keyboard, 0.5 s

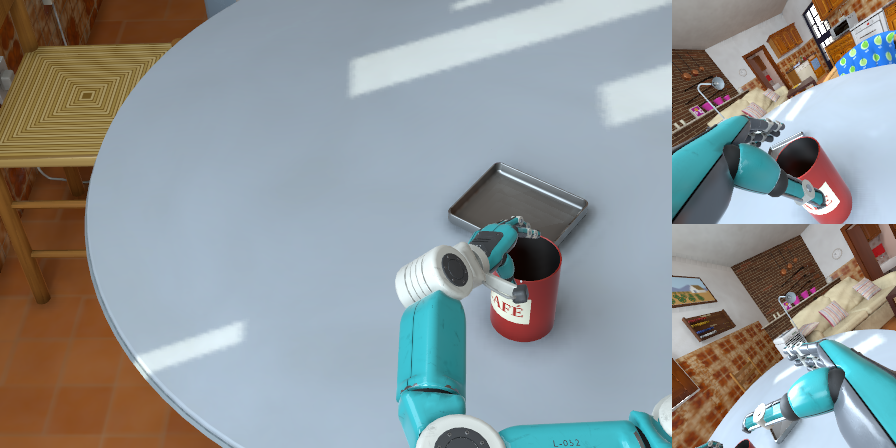R 492 708 806, -98 -6 18, 19 -11 98, 63, tips 10 -8 81, 14 69 82, 3 70 83, -8 70 80, -19 69 68. L 153 865 795, 52 83 21, -32 41 -85, 63, tips 10 8 81, 14 -69 82, 3 -70 83, -8 -70 80, -19 -69 68. Camera 1019, -5 70 71, 100 7 0

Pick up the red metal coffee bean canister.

R> f1 w1 L> f1
